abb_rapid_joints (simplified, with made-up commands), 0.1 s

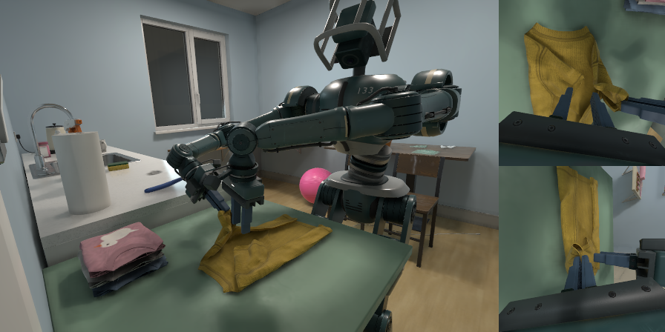R joints 69 38 -74 66 124 -75 7, 538 -126 926, -14 76 -63, -13 62 77, 3. L joints 87 1 -96 53 -81 77 40, 553 -40 918, -3 -15 -99, -19 -97 16, 34. Torso joints 398. Base. Camera 897 369 1182, -66 -71 -23, -72 69 -5
T_ROB_R: MoveAbsJ [68.8,37.5,-73.8,66.2,123.8,-74.7,6.5], v10, fine, tool0;
T_ROB_R: g_MoveTo 2.8;
T_ROB_L: MoveAbsJ [87.5,0.9,-96.3,52.9,-81.3,77.4,39.6], v10, fine, tool0;
T_ROB_L: g_MoveTo 34.0;
Set_torso [398.3];
Set_base [0.0,0.0,0.0];

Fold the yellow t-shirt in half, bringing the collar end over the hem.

T_ROB_R: MoveAbsJ [68.8,37.5,-73.8,66.2,123.8,-74.7,6.6], v10, fine, tool0;
T_ROB_R: g_MoveTo 5.2;
T_ROB_L: MoveAbsJ [89.3,6.9,-97.2,65.2,-82.3,77.4,47.9], v500, fine, tool0;
Set_base [0.1,0.0,0.0];
